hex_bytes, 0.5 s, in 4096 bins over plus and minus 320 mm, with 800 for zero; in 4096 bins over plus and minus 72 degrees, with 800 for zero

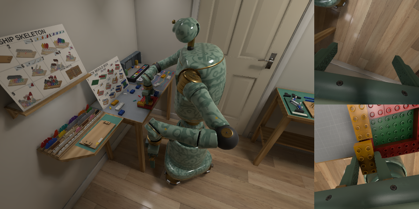R -69 714 972, -1 100 0, 34 0 94, 31. L -10 709 480, 0 100 0, -18 0 -98, 110. Base. Camera 792, 0 61 79, 100 0 0

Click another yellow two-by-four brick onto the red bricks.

7F5813874800800800FFF800800800800800800000800800800
